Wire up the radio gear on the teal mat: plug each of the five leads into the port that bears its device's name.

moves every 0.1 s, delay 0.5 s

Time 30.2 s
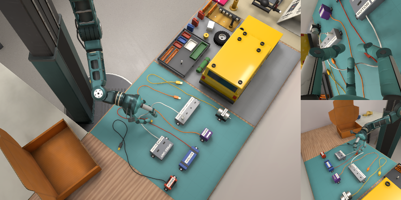C567 R501799360572567480436574518030t500477653i520512653m480512652e437738429

R497501494
R495500493
R493500494
R492500496
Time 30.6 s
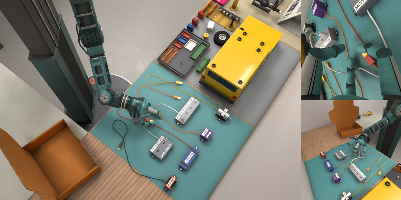C567 R504808360572567480436575519030t500477653i520512653m480512652e439738422

R489500500
R488500503
R486500505
R487500505
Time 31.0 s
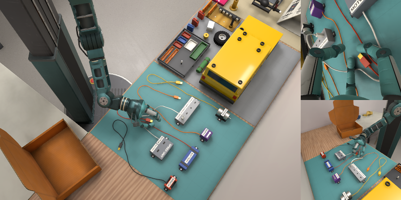C567 R503808358572566481436575518029t500477653i520511652m480512652e440737419

R489500504i502501501
R492500502i502501501
R496500501i502501501
Ri502501500
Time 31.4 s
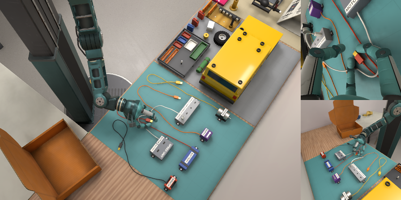C567 R498808358572567481436575518029t500477653i519511652m480512652e438738421

Ri503502500
hold
R499501500t500503500i499499501m502499500
Rt500505500i497498501m504498500
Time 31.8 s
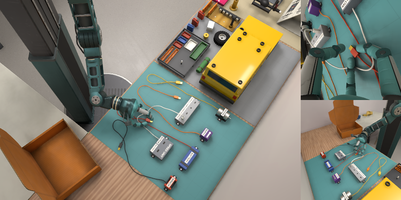C567 R495808359572566481436575518029t500477653i519511653m480512652e438738422

R499502499t500505500m504498500
R499503500t500505500i496497500m504498500
R500504501t500505500i495497500m504498500
Rt500505500i495497500m504497500
Rt500505500i495497500m502499500
Rt500505500i500500499m500500499
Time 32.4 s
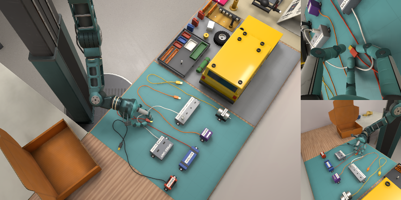C567 R494808359572567480436575518024t500481653i518510653m482511652e438738422

Rt500505500i500500499m500500499
Rt500506499
Rt500506500
Rt500505500
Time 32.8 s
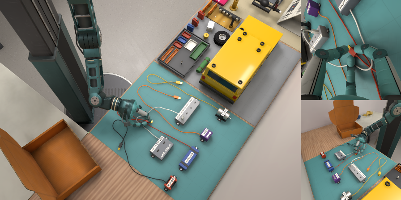C567 R494808359572566480436575518015t500487653i514508653m485509653e438738421

Rt500505500
Rt500502498i496498498m504498498
Rt500505496i491495496m509495496
R501499503t500506496i489493495m511493495
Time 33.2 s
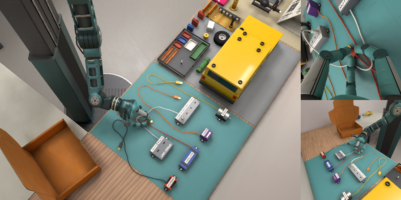C567 R494808359572567480436575518011t500494652i515509652m484509652e438738421

R501495503
R501489502
R501485500
R500485500
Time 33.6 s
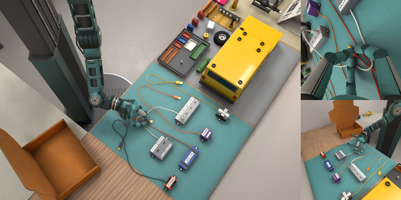C567 R494808359572566480436575518007t500499651i515509652m485508652e438738421

R500487500
R500492500
hold
hold
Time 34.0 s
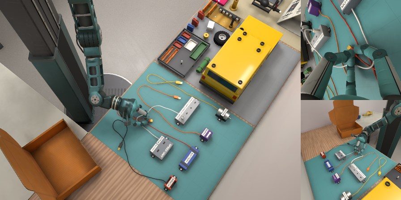C567 R494806359572567481436574518005t500502650i514508652m487508652e437738425

hold
R505496490498499499500
R509492481496497500500
R512488473489493504500
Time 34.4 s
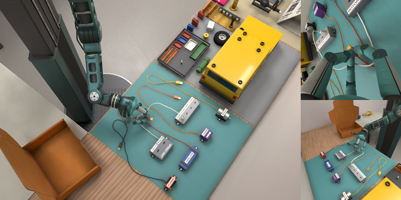C567 R494801360572567481436574518005t500502650i514508652m487508652e437738428

R512487471482490509500
R511488474475488513500
R508490480471486516500
R505493485469485517500
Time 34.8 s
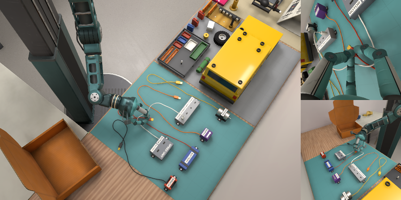C567 R496800356573566480436575515005t500502650i514508652m487508652e438738424

R504493486469484517500
R503495487469483517500
R503495488470482517500
R502497488471482518500
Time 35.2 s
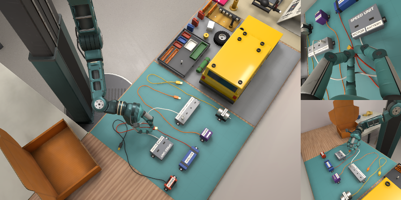C567 R500796345565570470424563481005t500502650i514508652m487508652e439737418

R502497489471481518500
R501498490472480518500
R501497490473479518500
R501498489474479519500
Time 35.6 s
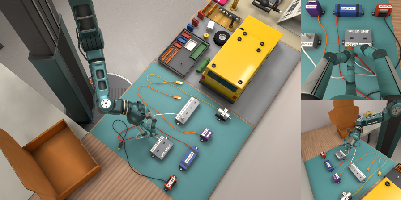C567 R501793340558567454423526442005t500502650i514508652m487508652e440737417

R501499489475478519500
R500500490476476519500
R500500490477475520500
R500501491479475520500
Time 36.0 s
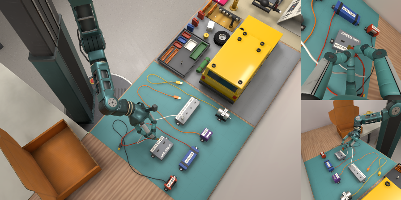C567 R502792335556561443441481421005t500502650i514508652m487508652e442736415

R501501491480474521500
R501502491482473522500
R501504491484472522500
R501506491488472522500
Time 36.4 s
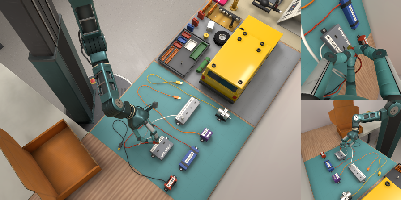C567 R502792330560556442479441422005t500502650i514508652m487508652e444735411

R502507491491474521500
R503509492497480517500
R504510495502487513500
R502507497502494507500
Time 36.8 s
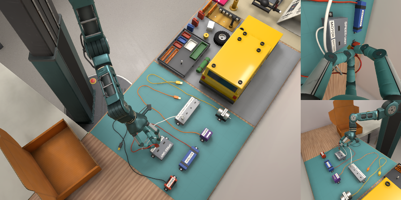C567 R503793327563560451527424441005t500502650i514508652m487508652e447733406

R501503499501498503500
hold
hold
hold
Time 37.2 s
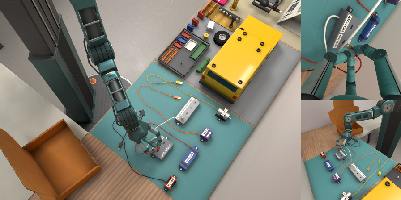C567 R504797324560572465559431459005t500502650i514508652m487508652e453728396

R500502501500502501500
R499505502
R499506502500502501500
R499505501
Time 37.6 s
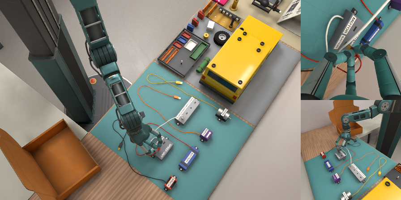C567 R504798324559574467562433459005t500502650i514508652m487508652e454727394

R500504501
R500504500
R500504500
R500504500
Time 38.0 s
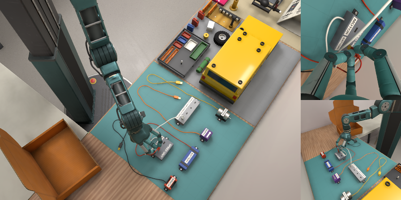C567 R504799325557575466562434458005t500502650i514508652m487508652e454727395

Rt500502499
hold
hold
hold
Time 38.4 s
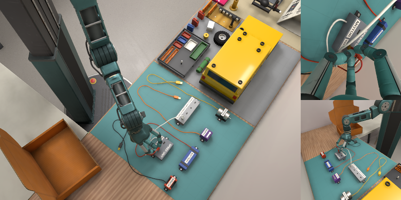C567 R504801325557575466562434457005t500502650i514508652m487508652e455727394

R500504500t500507496i484491491m515491492
R500506501t500513491i476486484m522487485
R501507501m523487485
R501508500
